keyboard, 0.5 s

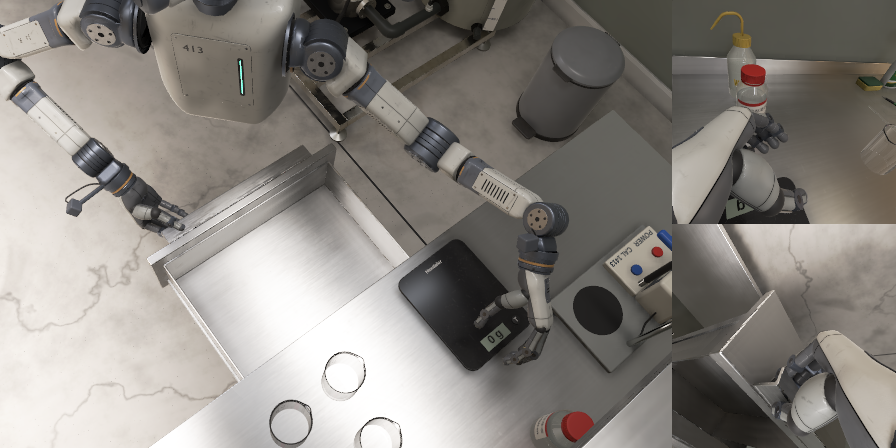R -214 1245 520, 89 7 -46, -8 100 -2, 8, tips 9 25 123, 21 51 126, 4 44 122, -13 54 122, -28 49 109. L 372 1061 266, -59 68 -43, -58 0 81, 60, tips 15 -9 124, 21 -85 125, 4 -85 125, -12 -85 122, -28 -87 109. Camera 2018, 8 91 41, 100 -9 0

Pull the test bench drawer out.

R> a53 r1 w69 x8 L> d5 f42 s6
